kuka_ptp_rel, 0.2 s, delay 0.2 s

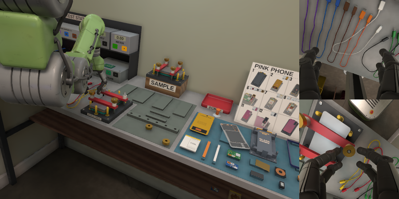R joints -34 4 55 51 126 140 28, 476 68 81, 0 0 -100, -66 75 0, 34, tips 18 -25 147, 18 25 147, -18 25 147, -18 -24 146. L joints 34 9 75 23 128 137 -146, 496 480 145, 0 0 -100, 50 -87 0, 126, tips 18 74 147, 18 -74 147, -18 -74 147, -18 74 147. Torso joints 747. Base. Camera -122 -545 498, 77 43 -46, 54 -84 11

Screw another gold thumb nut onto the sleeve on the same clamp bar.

R: PTP_REL {A1 -0.64, A2 -2.65, A3 4.45, A4 -2.77, A5 1.19, A6 -1.69, A7 -22.09}
R: GRIP(34.3)
